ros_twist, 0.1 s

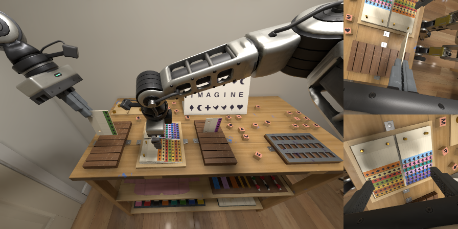R 409 33 113, 31 0 -95, 95 -1 31, 110. L 392 235 219, -7 -41 -91, -100 0 7, 1. Base. Head -2 40. Camera 123 -3 430, 76 -3 -65, -3 -100 0

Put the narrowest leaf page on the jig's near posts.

right_twist: {linear: {x: -0.094, y: -0.033, z: 0.072}, angular: {x: -0.02, y: -0.68, z: 0.00}}
right_gripper: {position: 0.110}
left_twist: {linear: {x: 0.132, y: -0.183, z: -0.019}, angular: {x: -0.01, y: 0.69, z: 0.00}}
left_gripper: {position: 0.000}
cmd_vel: {linear: {x: 0.000, y: 0.000}, angular: {z: 0.00}}
head: {pan: 0.00, tilt: 0.00}
